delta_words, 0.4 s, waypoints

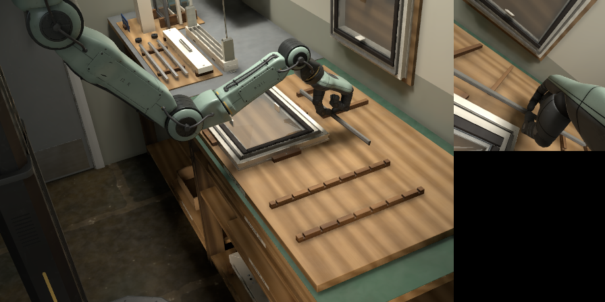R 227 877 1398, 0 100 -2, 95 0 31, 0, tips 22 44 129, 25 65 131, 8 54 76, -13 52 68. Base. Camera 979, -6 57 82, 100 10 0

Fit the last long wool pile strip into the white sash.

R left 79 down 8 away 122 tipaway 0t501506497i501494497m500500500r500500500 B500500500
